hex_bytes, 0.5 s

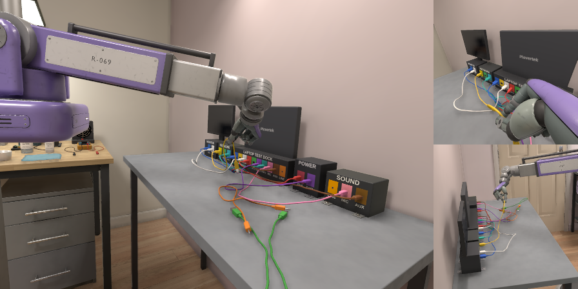R 56 98 762, -52 76 39, 59 -1 80, 0, tips 18 42 122, 17 52 120, 7 33 71, -8 29 64, -17 31 56. Base. Camera 248, 1 14 99, 100 -5 0

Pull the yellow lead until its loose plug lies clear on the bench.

940854B4C9A9611591FFF800800800800800800800800800800800800800800800800800800
